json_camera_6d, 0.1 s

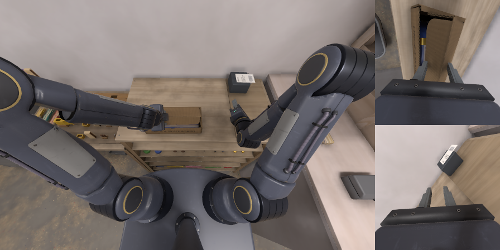R 245 -103 691, 4 -71 71, 65 55 52, 30. L -118 -35 686, 11 -4 99, -7 -100 -3, 50. Base. Head 1 60. Camera 693, 0 -50 -86
{"right": {"position": [0.245, -0.103, 0.691], "rotation": [0.755, -0.440, -0.486, 0.654, 0.553, 0.516], "gripper": 0.030}, "left": {"position": [-0.118, -0.035, 0.686], "rotation": [-0.991, 0.070, 0.115, -0.075, -0.997, -0.034], "gripper": 0.050}, "base": [0.000, 0.000, 0.000], "head": [0.016, 1.043]}

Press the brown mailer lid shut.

{"right": {"position": [0.298, -0.130, 0.705], "rotation": [0.880, -0.346, -0.326, 0.475, 0.607, 0.638], "gripper": 0.030}, "left": {"position": [-0.119, -0.028, 0.693], "rotation": [-0.991, 0.073, 0.113, -0.078, -0.996, -0.039], "gripper": 0.048}, "base": [0.000, 0.000, 0.000], "head": [0.016, 1.043]}
